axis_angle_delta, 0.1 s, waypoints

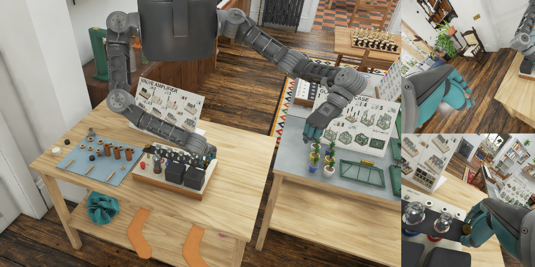R 383 75 955, 0 -1 -100, -71 71 0, 33, tips 15 23 124, 24 71 125, 6 71 125, -10 40 66. L 652 371 1289, 2 -5 -100, -49 87 -5, 4, tips 15 -33 124, 16 -61 125, 7 -43 74, -10 -40 66. Base. Camera 1348 -143 1936, -76 15 -63, 17 98 3

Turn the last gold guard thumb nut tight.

right position: 0.0 0.0 -0.1; rotation: 0.28 -0.63 0.72 0.3; gripper: 2.9; thumb: 0.0 0.3 0.0; index: 0.0 -0.2 0.0; middle: 0.0 -0.3 0.0; ring: 0.0 0.0 0.0
left position: 0.0 0.0 0.0; rotation: 0.04 0.98 -0.20 0.2; gripper: 0.6; thumb: 0.0 0.0 0.0; index: -0.1 0.1 0.0; middle: 0.0 -0.1 -0.1; ring: 0.0 0.0 0.0
base: 0.0 0.0 0.0
